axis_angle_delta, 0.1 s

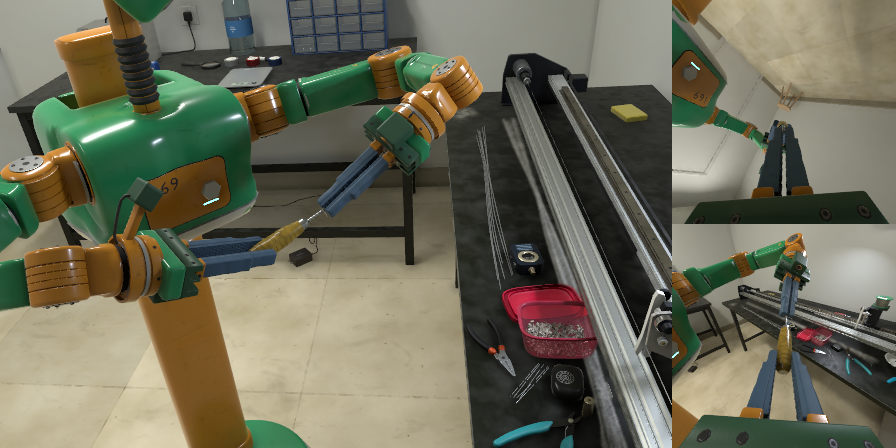R 351 -8 277, -4 94 -35, 99 -1 -13, 19. L 356 101 299, -12 -87 -47, 86 14 -48, 4. Camera 887 -262 661, -70 49 -52, 61 79 -9

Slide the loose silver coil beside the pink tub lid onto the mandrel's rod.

right position: 0.0 0.1 0.0; rotation: 0.77 -0.23 0.59 0.1; gripper: 0.0
left position: 0.0 0.2 0.0; rotation: 0.70 0.02 -0.71 1.1; gripper: 0.5
